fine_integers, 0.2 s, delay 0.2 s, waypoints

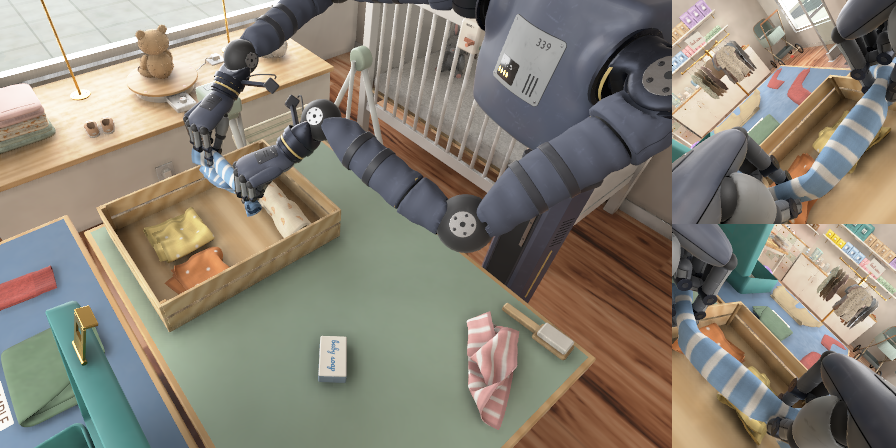R 646 -276 961, 18 14 -97, 83 52 23, 0, tips 16 38 126, 20 54 127, 7 45 63, -10 43 56, -22 42 51. L 608 -124 959, 22 -3 -97, -97 5 -23, 0, tips 15 -35 125, 19 -52 126, 6 -45 63, -10 -43 56, -22 -42 51. Base. Camera 746 558 1604, -30 -62 -72, -91 41 3
64636,-27589,96076,14656,26523,3168,0,1610,3806,12568,2001,5365,12652,666,4503,6270,-1007,4339,5591,-2200,4173,5097,60790,-12424,95902,-20606,21654,-2729,0,1542,-3487,12513,1913,-5222,12608,642,-4472,6275,-1013,-4271,5573,-2189,-4210,5073,0,0,0

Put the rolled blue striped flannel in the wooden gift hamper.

64691,-27517,92975,14688,26476,3077,0,1641,5752,11877,1943,3478,11844,667,4505,6262,-1023,4351,5587,-2163,4172,5096,60830,-12473,92807,-20566,21700,-2736,0,1644,-5283,11914,1949,-3523,11920,643,-4474,6266,-1025,-4295,5538,-2148,-4198,5099,1,0,3
